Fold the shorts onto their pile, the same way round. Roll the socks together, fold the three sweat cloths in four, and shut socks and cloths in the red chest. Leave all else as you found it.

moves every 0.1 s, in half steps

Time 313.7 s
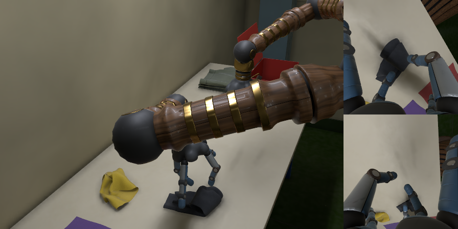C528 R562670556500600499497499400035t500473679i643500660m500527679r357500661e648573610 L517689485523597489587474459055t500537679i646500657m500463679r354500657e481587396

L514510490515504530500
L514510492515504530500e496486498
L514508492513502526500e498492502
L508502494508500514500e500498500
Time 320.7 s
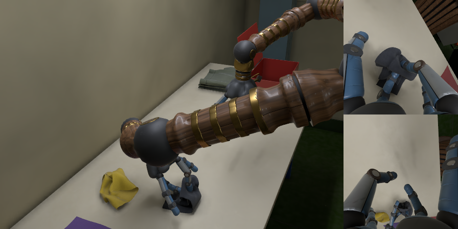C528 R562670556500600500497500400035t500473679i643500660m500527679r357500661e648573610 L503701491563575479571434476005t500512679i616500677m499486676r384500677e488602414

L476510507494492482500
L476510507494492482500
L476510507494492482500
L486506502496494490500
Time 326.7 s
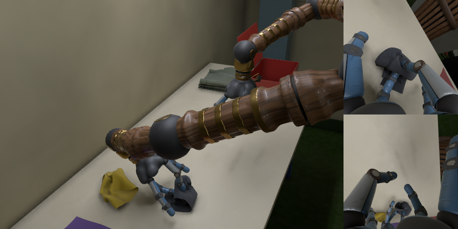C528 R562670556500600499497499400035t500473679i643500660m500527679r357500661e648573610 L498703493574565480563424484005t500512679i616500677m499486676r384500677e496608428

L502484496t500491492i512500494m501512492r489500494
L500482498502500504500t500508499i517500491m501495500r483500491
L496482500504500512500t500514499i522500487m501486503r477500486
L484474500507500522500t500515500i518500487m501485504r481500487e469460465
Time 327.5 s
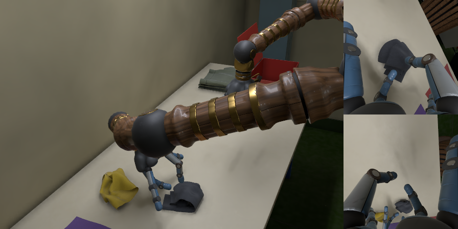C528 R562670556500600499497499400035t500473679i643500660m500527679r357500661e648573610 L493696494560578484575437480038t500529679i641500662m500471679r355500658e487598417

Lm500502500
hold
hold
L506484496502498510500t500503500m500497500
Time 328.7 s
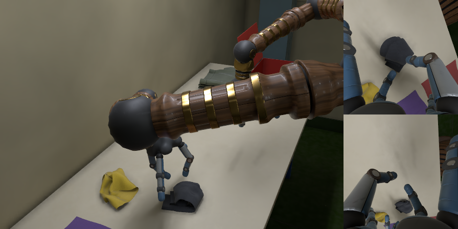C528 R562670556500600499497499400035t500473679i643500660m500527679r357500661e648572610 L495683490528596492591471472045t500532679i646500658m500468679r354500658e479580398

L497466462509514522500
L497466464509514522500
L497468464509514522500
L497468464509512522500
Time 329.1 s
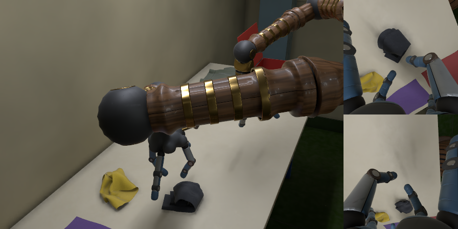C528 R562670556500600499497499400035t500473679i643500660m500527679r357500661e648573610 L494676483510599496591489461045t500532679i646500658m500468679r354500658e477570388

L497470466509512522500e497456464
L499480478504508514500e500474484
Le500494498
hold
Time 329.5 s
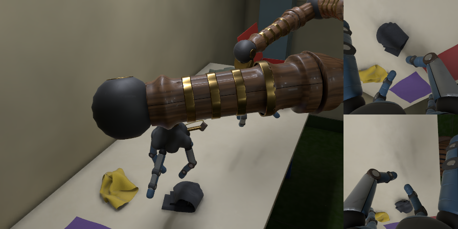C528 R562670556500600500497500400035t500473679i643500660m500527679r357500661e648572610 L493672479499600500589501455045t500532679i646500658m500468679r354500658e477564383

hold
hold
hold
L514522504502498502500t500505500m500495499
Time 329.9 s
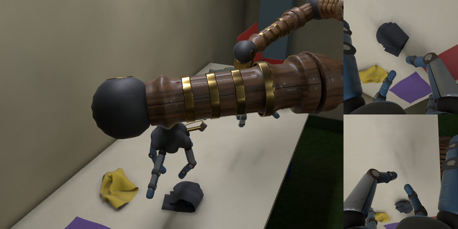C528 R562670556500600499497499400035t500473679i643500660m500527679r357500661e648572610 L493672479500600500589500455045t500532679i646500658m500468679r354500658e477564383

L528546511t500509500m500491499
L534556515502496504500m500491500
L532554515502496506500e503536534
L532552515502496504500e505538536
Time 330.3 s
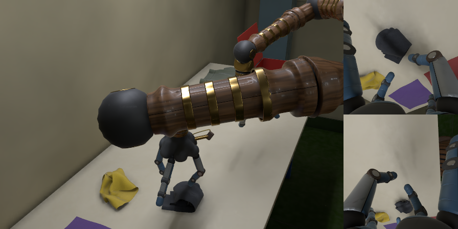C528 R562670556500600500497499400035t500473679i643500660m500527679r357500661e648572610 L499684482497600501591503458062t500541679i646500658m500459679r354500658e478572388

L534552515502496504500e507544532
L534554513504496504500e509544530
L534554513504498504500
L532552513502498506500
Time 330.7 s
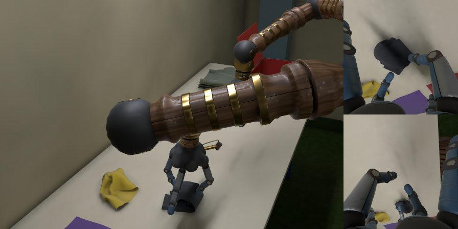C528 R562670556500600500497500400035t500473679i643500660m500527679r357500661e648572610 L506696486494600502591506460063t500541679i646500658m500458679r354500658e479582395

L530550513502496506500
L518540508
L508528500e506520508
L502522496e502508504
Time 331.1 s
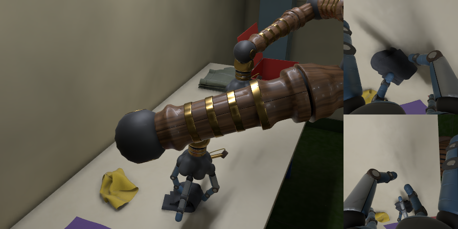C528 R562670556500600499497499400035t500473679i643500660m500527679r357500661e648572610 L510705488492600503592509462063t500541679i646500658m500458679r354500658e482589399

L500522496
hold
L502504498
hold
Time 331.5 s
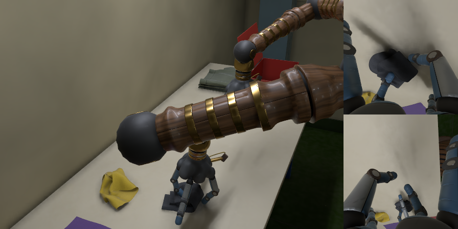C528 R562670556500600500497499400035t500473679i643500660m500527679r357500661e648572610 L510708488491600503592509462062t500541679i646500658m500460678r354500658e482591400

Lm500498501
hold
Lt500499500m500499501
L500500498t500495500m500503501
L496500498
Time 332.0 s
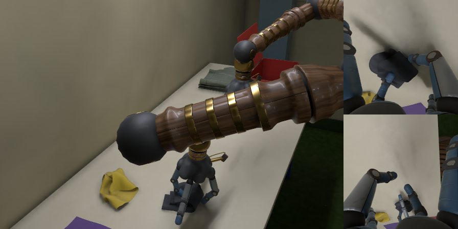C528 R562670556500600499497499400035t500473679i643500660m500527679r357500661e648573610 L510708489491600503592509462058t500539679i646500658m499461678r354500658e482591400

L494500498t500495500m500504500
L496500498t500495500m501504500
L496502500m500504501
L494502500t500495500
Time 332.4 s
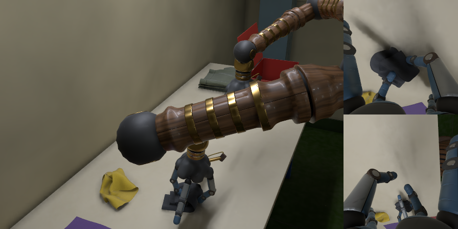C528 R562670556500600499497499400035t500473679i643500660m500527679r357500661e648573610 L509708489491600503592509462046t500533679i646500658m500467678r354500658e482591400

L496500500t500495500m500503501
L496500498t500495500m500503501
L494500498t500495500m500503501
L494500500t500495500m500503501
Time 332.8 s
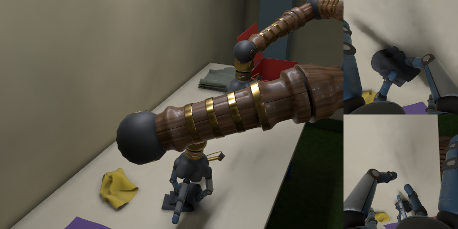C528 R562670556500600499497499400035t500473679i643500660m500527679r357500661e648573610 L507708489491600503592509462036t500527679i646500658m500472678r354500658e482590400

L494500500t500495500m500504501
L494500500t500495500m500503501
L494500500t500495500m500504501
L494500500t500494500m500504501
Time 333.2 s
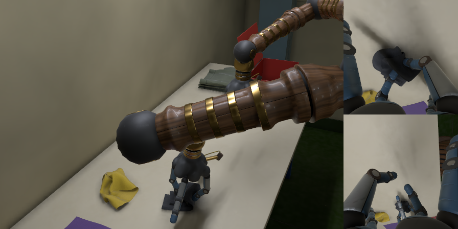C528 R562670556500600499497499400035t500473679i643500660m500527679r357500661e648573610 L506708490491600503592509462025t500522679i646500658m500478678r354500658e482590400

L494500500t500494500m500504501
L494502500t500494499m500504500
L494502498t500493499m500504500
L494500498t500493499m500504500
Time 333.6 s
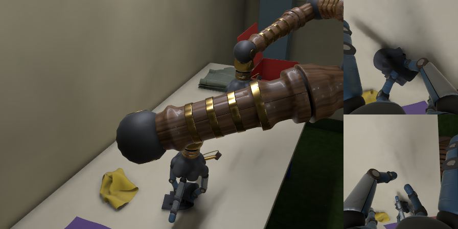C528 R562670556500600499497499400035t500473679i643500660m500527679r357500661e648573610 L505707491492600503592509462016t500517680i646500658m500482679r354500658e482590400

L494500500t500498499m500504500
L494502500t500495498m500503499
Lt500486493i497500503m500515492r504500504
L498502498t500478488i493500506m501525484r507500506
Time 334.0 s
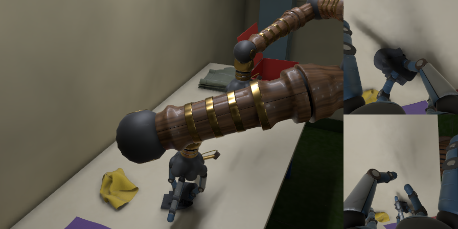C528 R562670556500600499497499400035t500473679i643500660m500527679r357500661e648573610 L504707491492600503592509462011t500515680i645500659m499484678r355500659e482590400

Lt500476485i493500506m501530480r507500506
Li492500506r508500506
Li492500506r508500506
Li492500506r508500506
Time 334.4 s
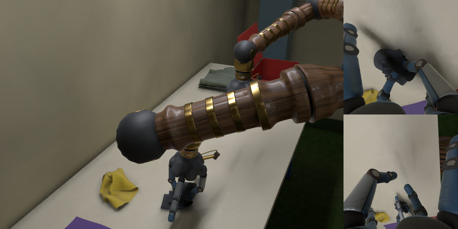C528 R562670556500600499497499400035t500473679i643500660m500527679r357500661e648573610 L504707491492600503592509462009t500514679i635500667m499485678r365500667e482590400

Li492500505r508500505
Li492500505r508500505
Li493500504r507500505
Li492500504r508500505
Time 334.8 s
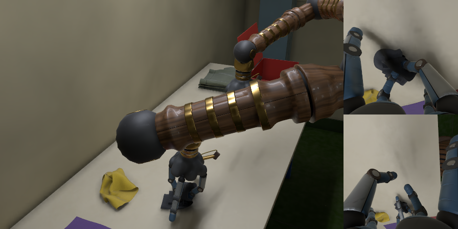C528 R562670556500600499497499400035t500473679i643500660m500527679r357500661e648573610 L504707491492600503592509462009t500514679i626500672m499485678r373500672e482590400

Li493500504r505500503
Li494500503r499500499
Li495500502r499500499
L504498496498500496500r501500500
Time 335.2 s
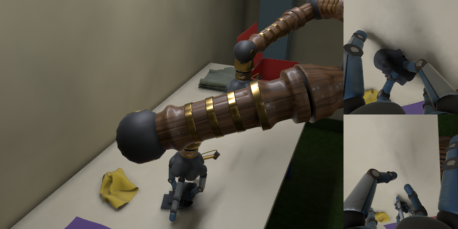C528 R562670556500600499497499400035t500473679i643500660m500527679r357500661e648573610 L504707491492600503592509462009t500514679i618500676m499485678r376500674e482590400

L508490492496500486500i497500501e498492504
L518486490494500484500i498500501r503500501
L532490487496500488500r504500502
L540496485498500492500
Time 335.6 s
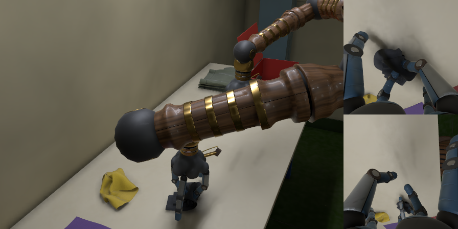C528 R562670556500600499497499400035t500473679i643500660m500527679r357500661e648573610 L509706489501600499592499462009t500514679i616500677m499485678r380500676e482589400

L542498483498500494500r504500502
L544498485498500494500e502504506
L544498487498500492500
L538498487496500490500
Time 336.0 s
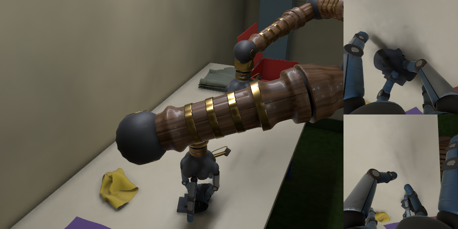C528 R562670556500600499497499400035t500473679i643500660m500527679r357500661e648572610 L518705486506600498592494462009t500514679i616500677m499485678r383500677e482590399

L526496487494498488500r501500500
L514490492494496484500
L502486496494496482500
L494486498494496482500
